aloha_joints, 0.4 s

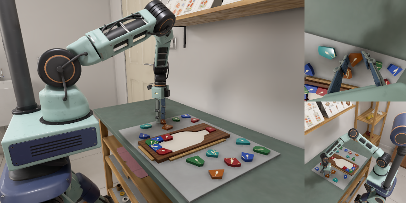R joints 4 63 47 90 -55 52 -58, 516 251 37, 0 0 -100, 85 53 0, 49. Torso joints 346. Base. Camera -7 -606 419, 46 84 -27, 87 -49 -3
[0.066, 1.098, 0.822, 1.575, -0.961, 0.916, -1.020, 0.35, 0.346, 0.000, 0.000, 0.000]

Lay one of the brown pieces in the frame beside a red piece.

[0.077, 1.069, 0.837, 1.582, -0.939, 0.935, -1.023, 0.31, 0.346, 0.000, 0.000, 0.000]
